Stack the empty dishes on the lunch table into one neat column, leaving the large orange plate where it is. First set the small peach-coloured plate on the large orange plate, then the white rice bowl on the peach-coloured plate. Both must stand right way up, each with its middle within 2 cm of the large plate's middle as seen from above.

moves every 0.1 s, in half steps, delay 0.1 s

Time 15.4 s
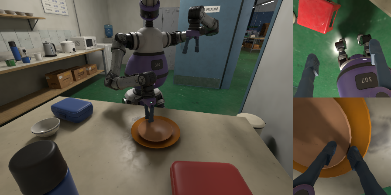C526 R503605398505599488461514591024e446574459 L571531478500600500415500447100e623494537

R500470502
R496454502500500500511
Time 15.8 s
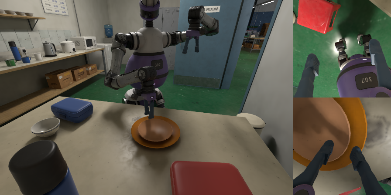C526 R502597398505599487461514591035e446572457 L571531478500600500415500447100e623494537

R422458496500518500500e418466486
R400476496498522500500e392458493
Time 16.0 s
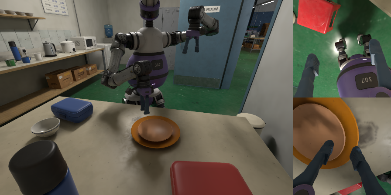C526 R496591398504599486466514593035e442570456 L571531478500600500415500447100e623494537

R392490497498524500500e384454505
R390494497500524500503e398462518
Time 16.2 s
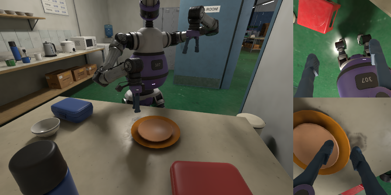C526 R484589398503599485474515595035e430565455 L571531478500600500415500447100e623495537

R390498497500524500500e413476528
R390500495498524500500e421480534
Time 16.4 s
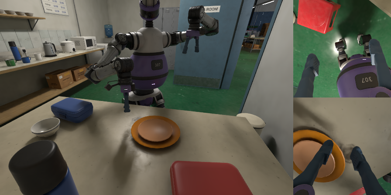C526 R472589398501599484483516597038e418561457 L571531478500600500415500447100e623494537

R390500495498524500500e425476538
R390498495498524500500
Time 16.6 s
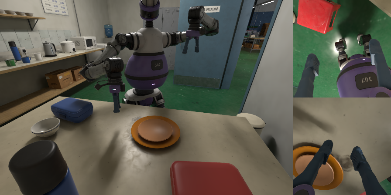C526 R459589397500599483492517598038e409559461 L571531478500600500415500447100e623495537

R388500495498524500500
R388500495498526502500
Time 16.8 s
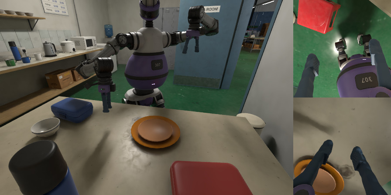C526 R447588397499598483501517598038e401555466 L571531478500600500415500447100e623494537

R390500497498526502500
R392500497498524500500
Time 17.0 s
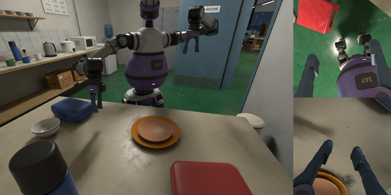C526 R435588397497598482511518598038e395552471 L571531478500600500415500447100e623495537

R390500497498524500500
R390502495500524502500
